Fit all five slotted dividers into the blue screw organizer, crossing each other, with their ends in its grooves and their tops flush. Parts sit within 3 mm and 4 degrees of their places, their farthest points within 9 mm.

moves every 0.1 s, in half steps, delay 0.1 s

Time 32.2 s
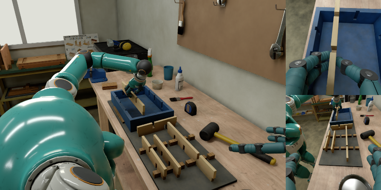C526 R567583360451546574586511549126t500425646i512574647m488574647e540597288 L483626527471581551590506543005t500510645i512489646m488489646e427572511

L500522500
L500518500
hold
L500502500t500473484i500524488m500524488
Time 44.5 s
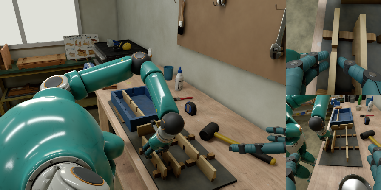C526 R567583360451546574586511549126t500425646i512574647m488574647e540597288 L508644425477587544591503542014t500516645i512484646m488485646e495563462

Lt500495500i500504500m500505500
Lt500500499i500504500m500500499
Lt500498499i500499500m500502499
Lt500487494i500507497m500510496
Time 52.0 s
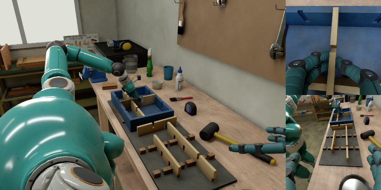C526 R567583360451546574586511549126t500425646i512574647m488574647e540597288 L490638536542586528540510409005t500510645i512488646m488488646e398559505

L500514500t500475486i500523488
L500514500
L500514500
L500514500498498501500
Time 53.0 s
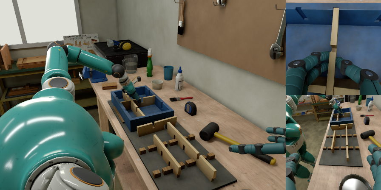C526 R567583360451545575586512549126t500425646i512574647m488574647e540597288 L490640536542586529541510409005t500510645i512488646m488488646e399560505

L500502500t500501500i500499500m500499500
L500502500t500502500i500497500m500497500
Lt500503500i500497500m500497500
Lt500507500i500494500m500495500
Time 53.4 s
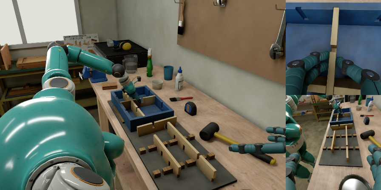C526 R567583360451546574586511549126t500425646i512574647m488574647e540597288 L490640536542586528541510409009t500512645i512486646m488486647e399560505

Lt500507500m500495500
Li500497500
Lm500498500
L500482500
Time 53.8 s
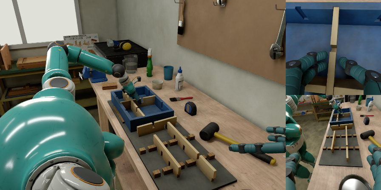C526 R567583360451546575586511549126t500425646i512574647m488574647e540597288 L490640536542586528541510409021t500519645i512481646m488481647e399560505

L500458500i500500501
L505438489499500503500
L512428475499500506500
L523436450496498512500
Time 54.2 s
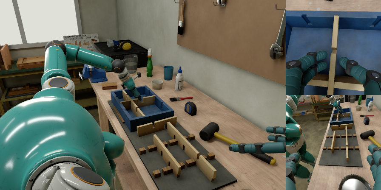C526 R567583361451546575586511549126t500425646i512574647m488574647e540597288 L490632535541587528541510409022t500520645i512480647m488481647e397559504

L534456426494496519500
L542478410493496525500
L544490406493496525500
L543498404493496525500e597490513
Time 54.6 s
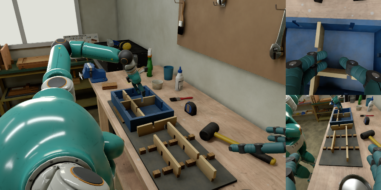C526 R567583360451546574586511549126t500425646i512574647m488574647e540597288 L497622520529592525542511410022t500520645i512481647m488481647e406557507

L542500405493496525500e602484503
L543500404492496523500
L544504406492496523500
L542510413492496523500
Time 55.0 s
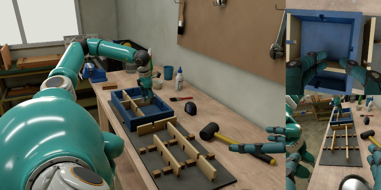C526 R567583361451546574586512549126t500425646i512574647m488574647e540597288 L506622499512597520543513411022t500520645i512481647m488481647e429555507

L536518419492496520500
L529522436493498515500
L519520457495498511500
L510514476
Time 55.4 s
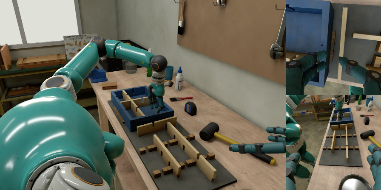C526 R567583360451546574586511549126t500425646i512574647m488574647e540597288 L514625482497599515543515411022t500520645i512481647m488481647e449556503

L503506491498500501500
hold
hold
L501516502
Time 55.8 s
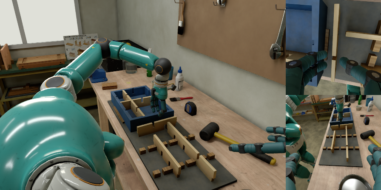C526 R567583360451546574586511549126t500425646i512574647m488574647e540597288 L516627478494599513543514411022t500520645i512481647m488481647e453557502

L504532502501500502500
L503540501
L503538501e509510499
L500538500e507508500
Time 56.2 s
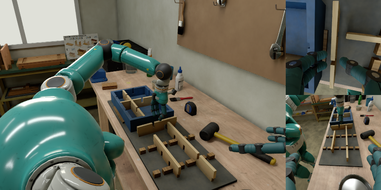C526 R567583360451546574586511549126t500425646i512574647m488574647e540597288 L516632478493599514543515411022t500520645i512481647m488481647e455559502

L500534500
L499528498
L500516500
L502512496
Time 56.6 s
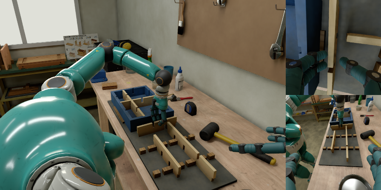C526 R567583361451546575586511549126t500425646i512574647m488574647e540597288 L516640478494599514543515411022t500520645i512481647m488481647e456561502

L504506492
hold
hold
hold
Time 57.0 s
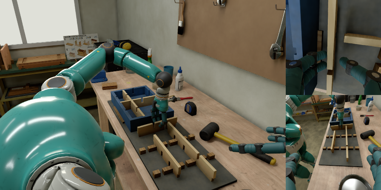C526 R567583360451546574586511549126t500425646i512574647m488574647e540597288 L517641477494599514543515411022t500520645i512481647m488481647e457562502

L498510504t500499500i500502499m500502499
L496518508t500493498i500507498m500507498
L496514508t500499500i500502499m500502500
Lt500492497i500507498m500506498
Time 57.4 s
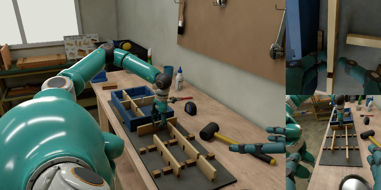C526 R567583360451546574586511549126t500425646i512574647m488574647e540597288 L516643478494599514543515411016t500517644i512484646m488484646e457563502

Lt500501501i500499501m500499501
Lt500497499i500503499m500503499
Lt500504502i500498501m500498501
hold
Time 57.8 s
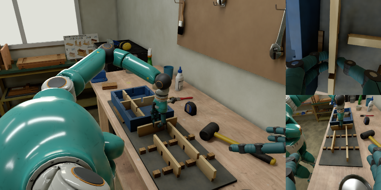C526 R567583360451546574586511549126t500425646i512574647m488574647e540597288 L516643479494599514543515411012t500515644i512486646m488486645e457563502

Lt500499501i500502501m500502501
Lt500497501i500503501
Lt500496500i500504500m500504500
Lt500496500i500505500m500504500
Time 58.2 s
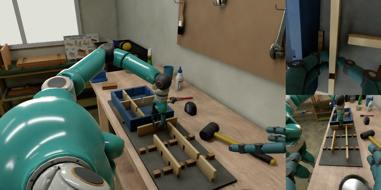C526 R567583360451546574586511549126t500425646i512574647m488574647e540597288 L516643479494599514543515411011t500515645i512487647m488487646e457563502

Lt500499500i500505500m500505500
Li500501500m500501500
Lt500487494i500509495m500508496
Lt500476487i500517491m500516492
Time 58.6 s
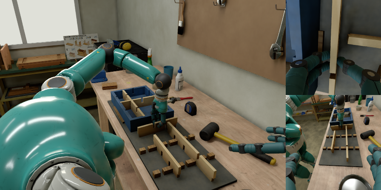C526 R567583360451546574586511549126t500425646i512574647m488574647e540597288 L516643479494599514543515411009t500515646i512489647m488489647e457563502

Lt500471483i500522489m500521489
hold
L500490500i500522489m500521489
L500474500
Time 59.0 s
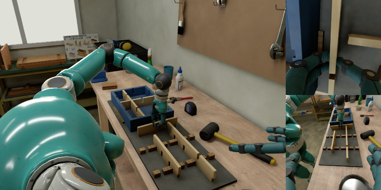C526 R567583361451546574586511549126t500425646i512574647m488574647e540597288 L516643479494599514543515411005t500512644i512490646m488490646e457563502

L502456499496498498500
L501446497492498496500
L501446497488500494500
L502454499488502494500
